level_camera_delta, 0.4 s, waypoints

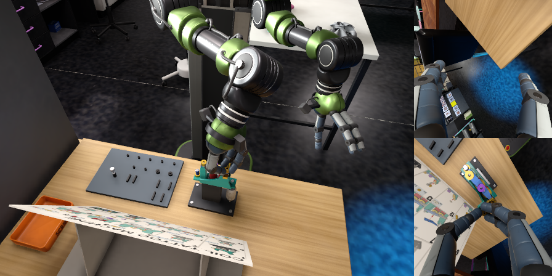R 47 494 382, 5 100 3, 77 -6 64, 0, tips 0 -10 144, 12 4 145, -12 9 146. L 342 525 480, 20 72 -66, -21 70 69, 126, tips 0 75 145, 12 -74 147, -12 -74 147. Base. Camera 1533, 1 72 69, 100 -1 0

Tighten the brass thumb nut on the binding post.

R500499503500619501500t500507498i500497499m500494498 L500500499i500500500m500500500 B500500500
